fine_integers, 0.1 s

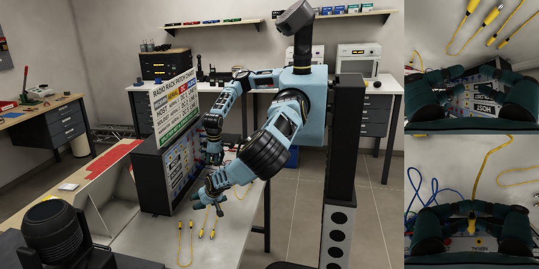R 410 -5 938, 2 0 -100, 0 100 0, 0, tips 19 -5 107, 19 6 108, -19 12 108, -19 -12 108. L 367 247 925, 43 -48 -77, 74 68 0, 21, tips 19 18 109, 19 -19 109, -19 -19 109, -19 19 109. Base. Camera -21 1137 1607, 36 -85 -38, -93 -36 -8
40998,-502,93839,-61,31236,-53,0,1859,-485,10734,1857,644,10754,-1857,1189,10756,-1857,-1180,10784,36675,24660,92450,9980,22695,-3665,2081,1858,1845,10908,1857,-1856,10885,-1857,-1882,10889,-1857,1866,10868,0,0,0

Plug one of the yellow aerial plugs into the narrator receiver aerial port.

46248,1205,91272,-9,31094,43,0,1860,174,10226,1857,-398,9918,-1857,68,9975,-1857,-79,9971,36654,24661,92429,9979,22690,-3675,2047,1858,1819,10898,1857,-1858,10876,-1857,-1810,10869,-1857,1869,10861,-7,-2,0
